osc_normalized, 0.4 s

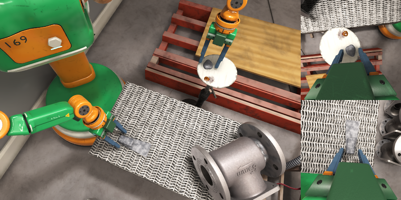R 293 90 301, 29 29 -91, 71 -70 1, 47. L 189 483 428, 16 -18 -97, -72 -69 1, 49. Camera 513 120 1036, -39 16 -90, 38 92 0

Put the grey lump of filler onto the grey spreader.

[0.001, 0.003, -0.008, 0.009, -0.007, 0.001, 0.83, 0.005, 0.001, -0.005, 0.000, 0.000, 0.000, 0.53]
